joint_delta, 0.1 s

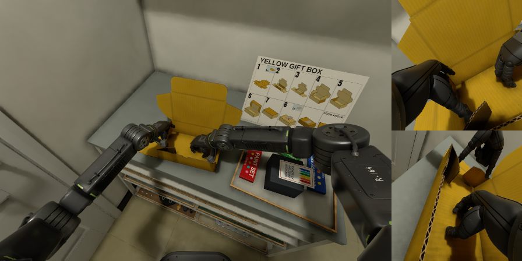R joints 68 24 -107 79 61 -25 17, 525 -12 775, 0 0 -100, 59 81 0, 31, tips 13 17 105, 18 61 106, 3 62 105, -10 62 102, -23 64 91. L joints 24 27 -36 92 30 -47 25, 572 108 832, 13 -28 -95, -96 22 -19, 59, tips 11 9 104, 13 -89 104, 5 -36 62, -8 -34 55, -18 -33 50. Torso joints 757. Base. Camera 127 1 1422, 63 0 -78, 0 -100 0

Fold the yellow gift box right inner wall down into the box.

R493496497487501508494501t500500500i500502500m500500500r500500500l500500500 L503496492516508451510499t503500500i500500500m501500500r500500500l500500500 B500500500
